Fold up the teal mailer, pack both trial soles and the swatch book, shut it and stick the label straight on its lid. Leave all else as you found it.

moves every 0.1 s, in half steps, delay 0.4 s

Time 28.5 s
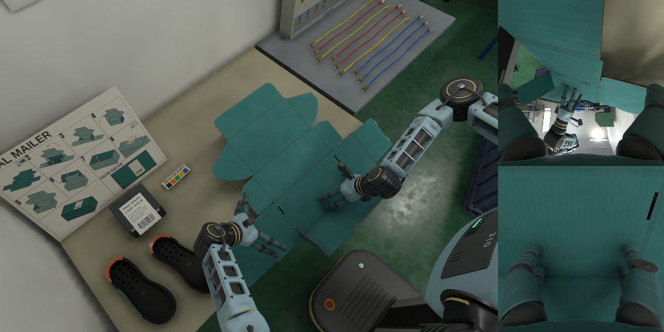C562 R570726348471591530572500570112t518434631i519566631m481566631r481434631e639651381 L503709313562570536447503585111t519591616i519406613m481406613r481594613e510638236

L545528538
L538484519
Rt500502500m500497501 L533448496
Ri500497501 L533424481
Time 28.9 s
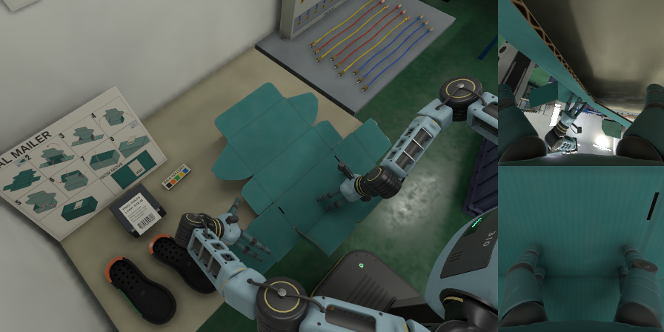C562 R570726348471591530572500570112t518434631i519566631m481566631r481434631e639651381 L501718314569569522454519587111t519591616i519406613m481406613r481594613e514648256

L541420479
L551424487e487440439
Rm500500499r500499500 L561430495500502500500e492450450
Rm500502499 L567442509e498458468
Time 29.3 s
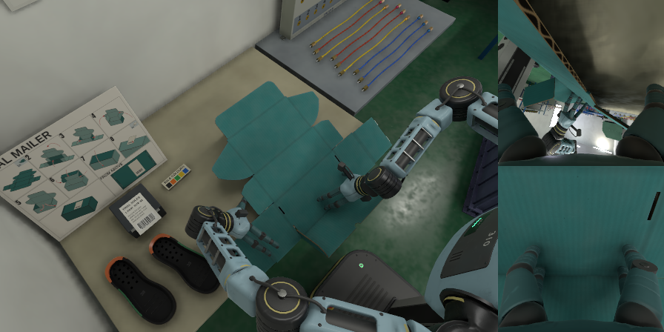C562 R570726348471591530572500570112t518434631i519566631m481566632r481434631e639651381 L506713316569569521454519587111t519591616i519406613m481406613r481594613e511642249

Ri500496501 L572454523
L571476540
Ri500495502 L567496552
Ri500495502 L548506545
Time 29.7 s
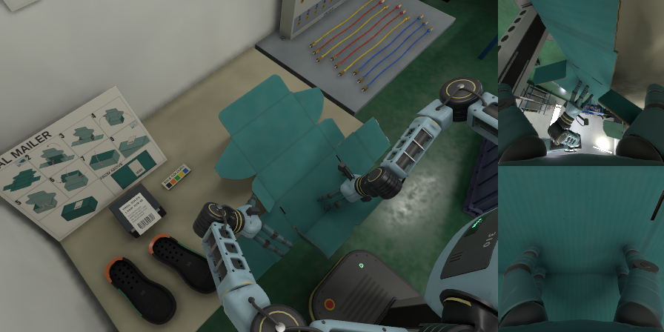C562 R570726348471591530572500570112t518434631i519567631m481564632r481435632e639651381 L514702314568570521454519587111t519591616i519406613m481406613r481594613e510635241

hold
Rr500501500
Lr500499501
Rt500501501
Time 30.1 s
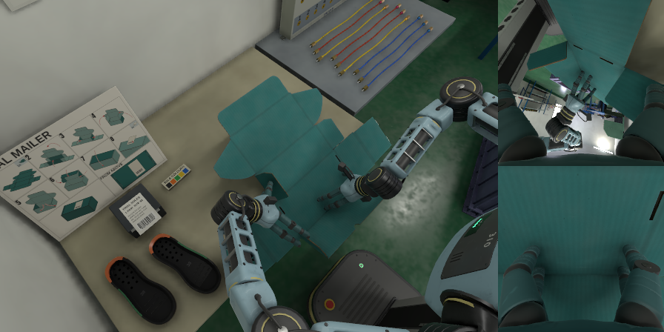C562 R570726348471591530572500570112t519434631i519566631m481566631r481433631e639651381 L526699321569570521454519587111t519591616i519406613m481406613r481595612e510631242

hold
L506506510
Rt500502501r500502500 L514520529r500499501
L522532543r500498501
